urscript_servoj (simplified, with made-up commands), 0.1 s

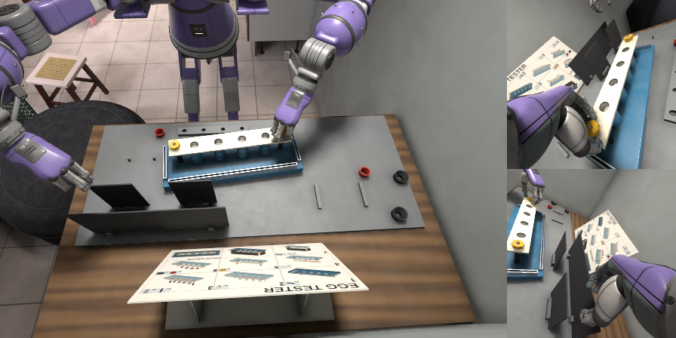R joints 122 41 -82 54 113 -74 -47, 649 -243 234, 0 0 -100, 53 85 0, 38, tips 15 20 124, 24 73 126, 6 74 125, -10 40 66. L joints 133 79 -111 120 87 -47 5, 465 257 139, -1 1 -100, -80 60 1, 34, tips 15 -22 124, 24 -71 125, 6 -71 125, -10 -40 65. Torso joints 413. Base. Camera 966 133 797, -49 4 -87, 6 100 1
right: servoj([2.1224, 0.7111, -1.4313, 0.9351, 1.9684, -1.2925, -0.8151])
right: rq_move(153)
right: set_thumb([0.015, 0.020, 0.124])
right: set_index([0.024, 0.073, 0.126])
right: set_middle([0.006, 0.074, 0.125])
right: set_ring([-0.010, 0.040, 0.066])
left: servoj([2.3176, 1.3749, -1.9349, 2.0896, 1.5106, -0.8242, 0.0838])
left: rq_move(165)
left: set_thumb([0.015, -0.022, 0.124])
left: set_index([0.024, -0.071, 0.125])
left: set_middle([0.006, -0.071, 0.125])
left: set_ring([-0.010, -0.040, 0.065])
set_torso([0.413])
set_base([0.000, 0.000, 0.0000])

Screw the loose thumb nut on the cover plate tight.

right: rq_move(152)
right: set_thumb([0.014, 0.020, 0.125])
right: set_index([0.024, 0.074, 0.125])
left: servoj([2.3030, 1.3678, -1.9189, 2.2136, 1.1440, -0.9362, 0.7089])
left: rq_move(166)
